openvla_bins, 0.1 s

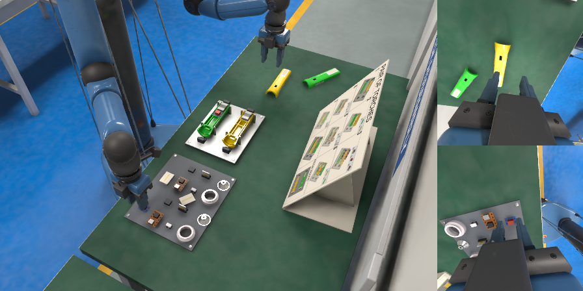R -218 151 1055, 2 66 76, -84 -39 37, 28. L 185 -299 1366, 2 66 75, -88 -35 33, 46. Base. Camera 940, -2 -66 -75

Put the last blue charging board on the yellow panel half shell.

128 128 128 129 128 128 75 128 128 128 128 128 128 124 128 128 128
